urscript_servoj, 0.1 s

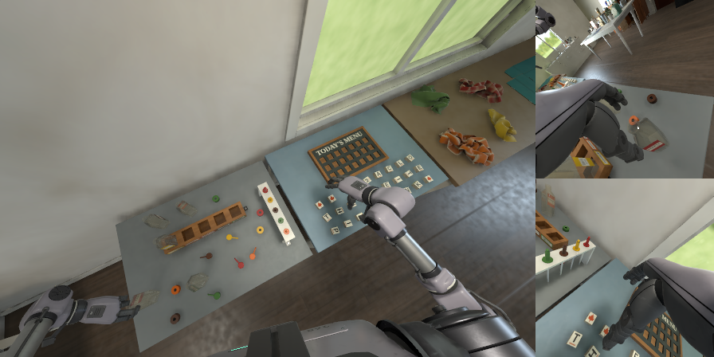R joints -27 42 131 35 -58 1, 350 -330 1092, 0 0 -100, 91 42 0, 96, tips 15 -12 123, 26 105 124, 5 106 125, -16 106 122, -40 102 103. L joints -33 63 78 100 -78 -139, 120 573 959, 0 0 -100, 38 92 0, 80, tips 15 1 124, 25 -94 126, 5 -94 125, -11 -40 66, -27 -38 60. Torso joints 702. Base. Camera 215 -11 1789, 35 -7 -93, -20 -98 0
servoj([-0.4783, 0.7251, 2.2904, 0.6189, -1.0176, 0.0223]) # right
rq_move(0) # right
set_thumb([0.015, -0.012, 0.123]) # right
set_index([0.026, 0.105, 0.124]) # right
set_middle([0.005, 0.106, 0.125]) # right
set_ring([-0.016, 0.106, 0.122]) # right
set_little([-0.040, 0.102, 0.103]) # right
servoj([-0.5708, 1.0944, 1.3534, 1.7500, -1.3619, -2.4308]) # left
rq_move(43) # left
set_thumb([0.015, 0.001, 0.124]) # left
set_index([0.025, -0.094, 0.126]) # left
set_middle([0.005, -0.094, 0.125]) # left
set_ring([-0.011, -0.040, 0.066]) # left
set_little([-0.027, -0.038, 0.060]) # left
set_torso([0.702])
set_base([0.000, 0.000, 0.0000])

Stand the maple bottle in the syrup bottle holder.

servoj([-0.4787, 0.7271, 2.2904, 0.6193, -1.0165, 0.0235]) # right
servoj([-0.4823, 1.0095, 1.2752, 1.6577, -1.4154, -2.4521]) # left
rq_move(64) # left
set_thumb([0.015, -0.004, 0.124]) # left
set_index([0.025, -0.090, 0.126]) # left
set_middle([0.005, -0.089, 0.125]) # left
set_base([0.000, 0.000, 0.0001])
